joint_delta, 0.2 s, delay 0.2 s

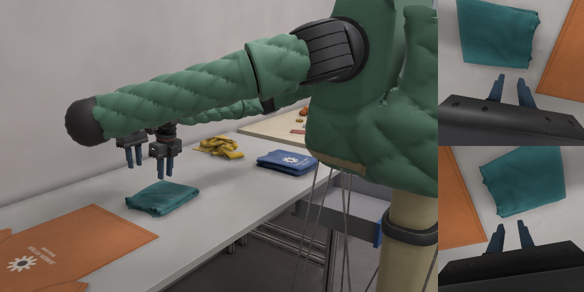R joints 62 8 -84 97 58 -94 87, 637 219 945, 8 1 -100, 0 -100 -1, 28. L joints 68 43 -84 94 76 -85 -128, 796 220 945, -7 -1 -100, -1 100 0, 28. Torso joints 839. Base. Camera -353 1113 1473, 61 -73 -31, -77 -64 0

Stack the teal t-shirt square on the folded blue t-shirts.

R502575509574512493496500 L508440505488497480544500 B500500500
